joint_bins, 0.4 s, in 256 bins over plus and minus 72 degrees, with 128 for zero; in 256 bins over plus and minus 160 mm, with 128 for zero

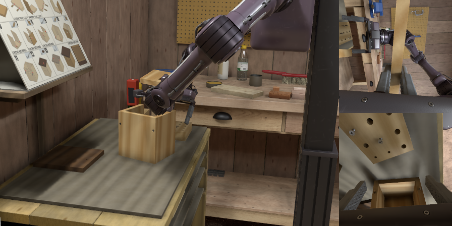R joints 45 54 -81 99 -40 -9 44, 430 -129 106, 15 48 -86, -96 29 -1, 110. L joints 41 63 -88 101 0 54 127, 379 71 278, -1 -100 3, -11 3 99, 15. Torso joints 920. Base. Camera 19 1569 595, 24 -94 -26, -97 -25 2

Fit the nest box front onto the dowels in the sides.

128 128 128 128 128 128 128 254 165 112 120 117 97 116 132 1 128 128 128 128
